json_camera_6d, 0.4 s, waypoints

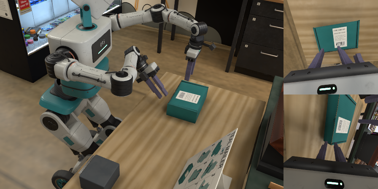R 106 0 1399, 59 77 24, 70 -34 -62, 29. L 248 -102 1443, -8 79 61, -40 53 -74, 58. Base. Camera 939, 4 -80 -60
{"right": {"position": [0.106, 0.000, 1.399], "rotation": [0.398, -0.540, 0.742, 0.702, -0.341, -0.625], "gripper": 0.029}, "left": {"position": [0.248, -0.102, 1.443], "rotation": [0.911, 0.307, -0.276, -0.405, 0.531, -0.744], "gripper": 0.058}, "base": [0.000, 0.000, 0.000]}

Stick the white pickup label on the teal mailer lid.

{"right": {"position": [0.078, 0.006, 1.332], "rotation": [0.405, -0.532, 0.743, 0.705, -0.336, -0.625], "gripper": 0.060}, "left": {"position": [0.295, -0.155, 1.471], "rotation": [0.911, 0.309, -0.273, -0.404, 0.533, -0.744], "gripper": 0.060}, "base": [0.000, 0.000, 0.000]}
